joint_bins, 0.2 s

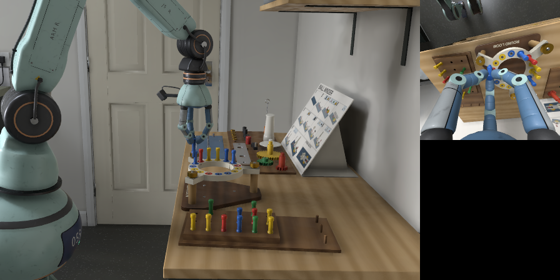R joints -27 5 118 -6 49 -17, 336 168 188, 0 -1 -100, 67 74 -1, 7, tips 0 -12 146, 10 5 147, -10 6 146. Torso joints 243. Base. Camera 350 -990 485, 2 97 -25, 100 -2 2

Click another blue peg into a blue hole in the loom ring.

110 138 118 126 128 126 0 128 128 128 128 128 128 128 128 128 128 128 128 128
